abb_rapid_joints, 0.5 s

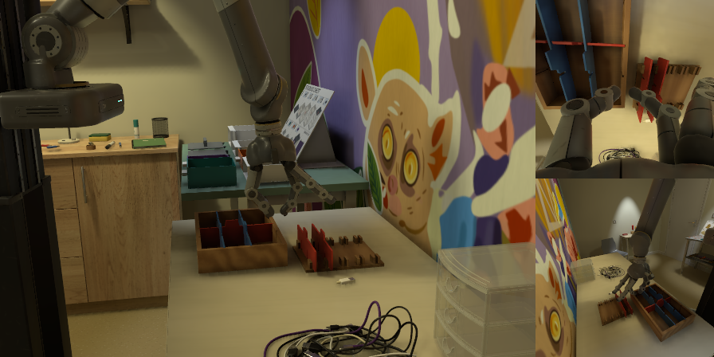R joints -2 46 -11 114 28 21 -51, 555 -47 118, 8 3 -100, 98 16 9, 12, tips 0 -19 175, 30 120 161, 0 17 178, -30 123 158. Torso joints 872. Camera 562 -1250 482, -2 97 -24, 100 2 -2
MoveAbsJ [-2.5,46.2,-10.6,114.4,27.9,20.9,-50.9], vmax, fine, tool0;
g_MoveTo 12.4;
Set_thumb [0.0,-18.8,175.3];
Set_index [30.3,120.1,161.0];
Set_middle [0.0,16.9,177.9];
Set_ring [-30.3,123.5,158.2];
Set_torso [871.8];

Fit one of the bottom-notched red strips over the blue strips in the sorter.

MoveAbsJ [-3.2,56.5,-16.1,92.9,19.8,36.3,-49.3], vmax, fine, tool0;
Set_thumb [0.0,-19.3,175.4];
Set_index [30.3,125.6,156.2];
Set_middle [0.0,16.8,178.0];
Set_ring [-30.3,124.8,156.8];
